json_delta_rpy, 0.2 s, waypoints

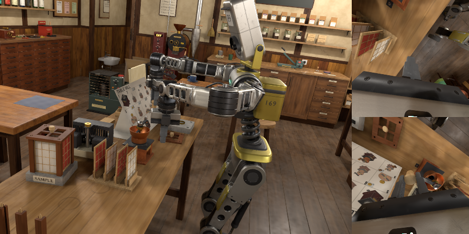R 457 -29 249, -1 -1 -100, -56 83 0, 28. L 359 280 193, 0 0 -100, -98 -21 0, 0. Base. Camera 234 1341 663, 7 -94 -33, -99 -12 11

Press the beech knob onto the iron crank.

{"right": {"position": {"x": 14.1, "y": 36.6, "z": 8.0}, "rotation": {"roll": 0.5, "pitch": -0.5, "yaw": 1.5}, "grip": 0.17}, "left": {"position": {"x": -0.4, "y": 0.0, "z": -0.7}, "rotation": {"roll": -0.1, "pitch": 0.0, "yaw": 0.0}}}
